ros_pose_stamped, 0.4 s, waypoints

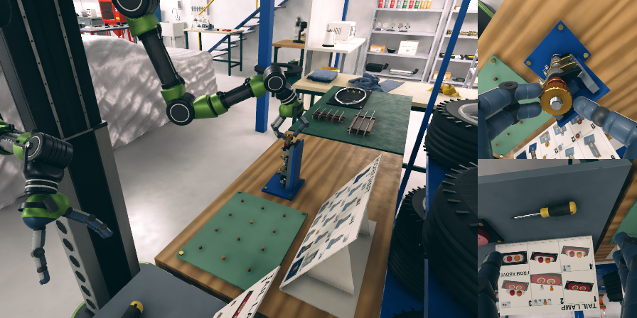R 335 -289 1079, 57 0 -82, 0 100 0, 126, tips 0 -75 146, 12 74 147, -12 74 147. L 531 458 1105, 1 0 -100, 76 64 0, 32, tips 0 25 129, 12 -24 131, -12 -24 131. Base. Camera 875 -511 1581, -44 75 -49, 86 51 1
right_pose: {position: {x: 0.3347, y: -0.2894, z: 1.0792}, orientation: {x: -0.001, y: 0.954, z: 0.002, w: 0.300}}
right_gripper: {position: 0.1261}
right_thumb: {thumb_x: 0.0000, thumb_y: -0.0749, thumb_z: 0.1456}
right_index: {index_x: 0.0115, index_y: 0.0737, index_z: 0.1467}
right_middle: {middle_x: -0.0115, middle_y: 0.0737, middle_z: 0.1467}
left_pose: {position: {x: 0.5307, y: 0.4575, z: 1.1049}, orientation: {x: 0.422, y: 0.907, z: -0.001, w: 0.003}}
left_gripper: {position: 0.0320}
left_thumb: {thumb_x: 0.0000, thumb_y: 0.0251, thumb_z: 0.1288}
left_index: {index_x: 0.0115, index_y: -0.0243, index_z: 0.1307}
left_middle: {middle_x: -0.0115, middle_y: -0.0236, middle_z: 0.1305}
base: {forward: 0.0000, left: 0.0000, turn_left: 0.000}

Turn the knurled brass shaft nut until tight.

right_pose: {position: {x: 0.3353, y: -0.2894, z: 1.0790}, orientation: {x: -0.001, y: 0.954, z: 0.002, w: 0.300}}
right_thumb: {thumb_x: 0.0000, thumb_y: -0.0748, thumb_z: 0.1456}
right_index: {index_x: 0.0115, index_y: 0.0736, index_z: 0.1468}
right_middle: {middle_x: -0.0115, middle_y: 0.0736, middle_z: 0.1468}
left_pose: {position: {x: 0.4917, y: 0.4505, z: 1.1458}, orientation: {x: 0.345, y: 0.937, z: -0.017, w: 0.047}}
left_gripper: {position: 0.0695}
left_thumb: {thumb_x: 0.0000, thumb_y: 0.0436, thumb_z: 0.1449}
left_index: {index_x: 0.0115, index_y: -0.0424, index_z: 0.1452}
left_middle: {middle_x: -0.0115, middle_y: -0.0422, middle_z: 0.1454}
base: {forward: 0.0000, left: -0.0001, turn_left: 0.000}
